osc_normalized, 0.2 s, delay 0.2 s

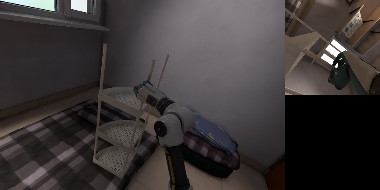R 776 -329 827, 91 -41 4, 41 91 5, 4, tips 16 33 106, 18 61 107, 7 44 66, -9 40 59, -21 39 54. Base. Head -28 2. Camera 335 -46 1062, 75 -47 -47, -41 -88 23

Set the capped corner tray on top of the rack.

[-0.002, 0.001, 0.003, 0.000, 0.000, 0.000, 0.58, 0.000, 0.000, 0.000, 0.000, 0.000, 0.000, 0.000, 0.000, 0.009, 0.000, 0.000, 0.000, -0.003, 0.008, 0.016, 0.000, 0.000, 0.000, 0.000, 0.000]
